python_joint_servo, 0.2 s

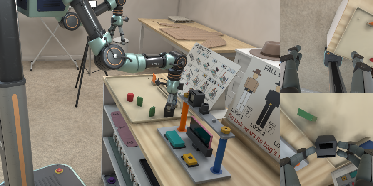R joints 14 23 73 22 -88 -45, 486 -411 44, 0 0 -100, 78 63 0, 50, tips 0 -34 132, 12 32 132, -12 32 132. L joints 32 -8 83 -7 -115 91, 567 183 218, 0 0 -100, 0 -100 0, 126, tips 0 75 145, 12 -74 147, -12 -74 147. Torso joints 846. Base. Camera -381 -1241 643, 58 71 -41, 79 -60 8
right.servo_j([0.247, 0.403, 1.275, 0.392, -1.540, -0.794])
right.gripper.move(0.050)
right.move_thumb(0.000, -0.034, 0.132)
right.move_index(0.012, 0.032, 0.132)
right.move_middle(-0.012, 0.032, 0.132)
left.servo_j([0.565, -0.138, 1.454, -0.128, -2.013, 1.590])
left.gripper.move(0.126)
left.move_thumb(0.000, 0.075, 0.145)
left.move_index(0.012, -0.074, 0.147)
left.move_middle(-0.012, -0.074, 0.147)
torso.move(0.846)
base.move(0.000, 0.000, 0.000)

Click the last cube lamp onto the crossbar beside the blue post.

right.servo_j([0.250, 0.395, 1.250, 0.384, -1.517, -0.801])
right.gripper.move(0.043)
right.move_thumb(0.000, -0.032, 0.129)
right.move_index(0.012, 0.028, 0.130)
right.move_middle(-0.012, 0.028, 0.131)
